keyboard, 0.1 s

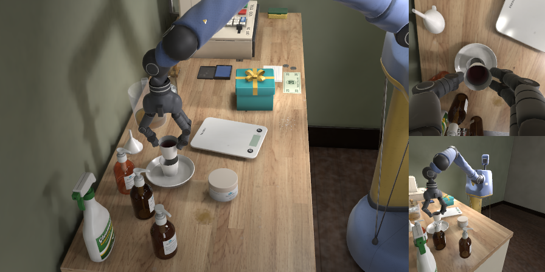R -153 839 1079, 1 100 0, 100 -1 -5, 51, tips 0 -37 176, 15 36 178, -15 37 178. Camera 973, -3 61 79, 100 5 0

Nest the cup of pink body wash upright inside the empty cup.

> a1 f2 w1 x15
